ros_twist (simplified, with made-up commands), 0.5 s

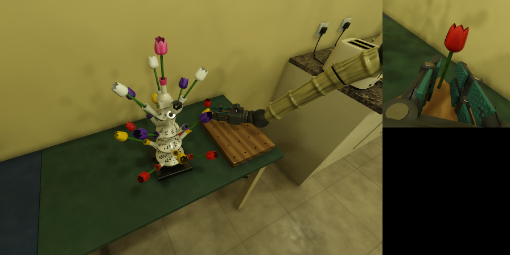R 948 -248 67, 83 52 -20, 53 -85 -1, 26. Base. Camera 438 276 706, 55 -42 -72, -58 -82 3

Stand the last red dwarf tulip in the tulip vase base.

twist: {linear: {x: 0.061, y: 0.037, z: -0.014}, angular: {x: 0.00, y: 0.00, z: 0.00}}
gripper: {position: 0.025}
cmd_vel: {linear: {x: 0.000, y: 0.000}, angular: {z: 0.000}}
